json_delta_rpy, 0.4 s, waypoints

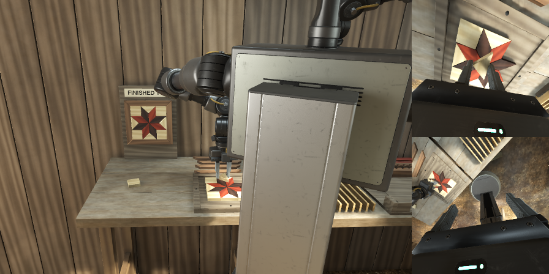R 317 13 453, 0 0 -100, 0 -100 0, 110. L 336 347 79, 0 0 -100, 62 -78 0, 33. Base. Camera -673 -91 654, 83 43 -35, 46 -89 2

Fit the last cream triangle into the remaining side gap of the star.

{"right": {"position": {"x": 0.1, "y": -0.1, "z": -0.1}, "rotation": {"roll": 0.1, "pitch": 0.0, "yaw": 0.0}}, "left": {"position": {"x": 36.1, "y": -83.2, "z": -7.8}, "rotation": {"roll": 0.0, "pitch": 0.1, "yaw": -6.3}, "grip": 0.01}}
